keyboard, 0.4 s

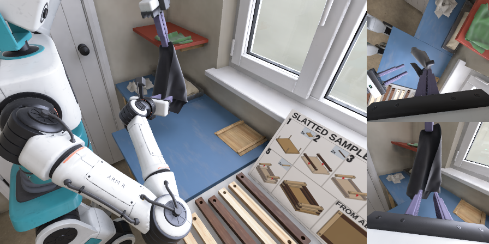R -78 451 699, 26 38 89, 96 0 -28, 36. L -72 273 820, 18 98 11, 38 -18 91, 2. Base. Camera 1452, 0 63 77, 100 1 0

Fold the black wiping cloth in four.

R> d9 f13 w30 L> x2
